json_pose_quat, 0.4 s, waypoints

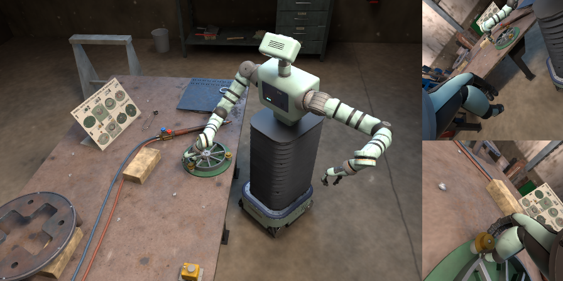R 603 -148 62, 0 0 -100, 67 -74 0, 36, tips 12 14 104, 21 62 105, 5 62 105. L 299 519 243, 0 0 -100, -64 77 0, 19, tips 13 -24 104, 18 -56 106, 3 -55 105. Base. Camera 1231 957 1361, -43 -61 -67, -78 63 -7
{"right": {"position": [0.603, -0.148, 0.062], "rotation": [0.000, 0.933, 0.361, -0.001], "gripper": 0.036, "thumb": [0.012, 0.014, 0.104], "index": [0.021, 0.062, 0.105], "middle": [0.005, 0.062, 0.105]}, "left": {"position": [0.299, 0.519, 0.243], "rotation": [0.000, 0.342, -0.940, -0.002], "gripper": 0.019, "thumb": [0.013, -0.024, 0.104], "index": [0.018, -0.056, 0.106], "middle": [0.003, -0.055, 0.105]}, "base": [0.000, 0.000, 0.000]}

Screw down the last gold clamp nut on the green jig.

{"right": {"position": [0.603, -0.147, 0.060], "rotation": [-0.002, 0.714, 0.701, 0.001], "thumb": [0.012, 0.015, 0.104], "index": [0.021, 0.063, 0.105], "middle": [0.005, 0.063, 0.105]}, "left": {"position": [0.299, 0.519, 0.242], "middle": [0.004, -0.055, 0.105]}}
